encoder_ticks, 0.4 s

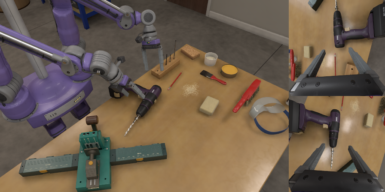R joints -39 12 117 9 62 107, 381 202 152, 19 41 -89, 92 25 31, 79. L joints 49 1 123 33 83 50, 320 395 148, 40 -26 -88, -91 -26 -33, 80. Torso joints 315. Camera 882 -197 847, -49 45 -74, 71 70 -5
1608,2181,3384,2155,2751,3261,79,2606,2058,3444,2420,2995,2622,80,315

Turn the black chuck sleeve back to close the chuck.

done
